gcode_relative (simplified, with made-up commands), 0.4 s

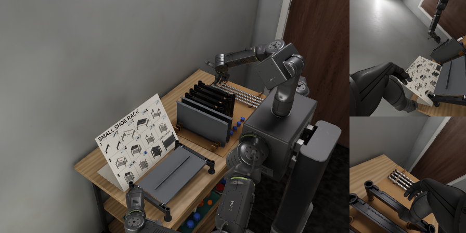R 558 -471 200, 16 19 -97, 3 -98 -18, 32, tips 12 17 104, 20 62 105, 5 62 105, -8 34 56, -18 33 50. L 368 416 280, 40 -43 -81, -53 61 -59, 41, tips 7 -5 104, 18 -58 106, 3 -59 105, -8 -34 56, -18 -33 50. Base. Camera -205 983 1407, 44 -60 -67, -81 -59 0

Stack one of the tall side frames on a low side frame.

T1 G91 G1 X0.0 Y-0.1 Z-2.1 A0.2 B-0.1 C-0.5 S32.1
T2 G91 G1 X0.0 Y0.0 Z0.0 A0.0 B0.0 C0.0 S41.2
